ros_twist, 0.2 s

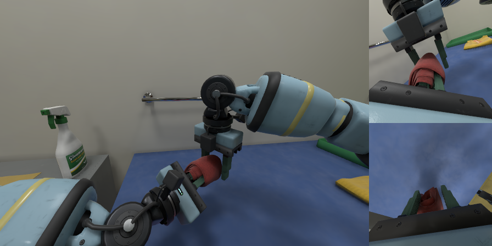R 556 -138 144, 3 -4 -100, -83 -56 0, 52. L 546 -113 150, 57 -82 5, -65 -48 -59, 7. Base. Head -8 18. Camera 265 -13 375, 94 -13 -31, -14 -99 0

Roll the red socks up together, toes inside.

right_twist: {linear: {x: 0.000, y: 0.000, z: 0.000}, angular: {x: 0.00, y: 0.00, z: 0.00}}
right_gripper: {position: 0.046}
left_twist: {linear: {x: 0.000, y: 0.000, z: 0.000}, angular: {x: 0.00, y: 0.00, z: 0.00}}
left_gripper: {position: 0.008}
cmd_vel: {linear: {x: 0.000, y: 0.000}, angular: {z: 0.00}}
head: {pan: 0.00, tilt: 0.00}
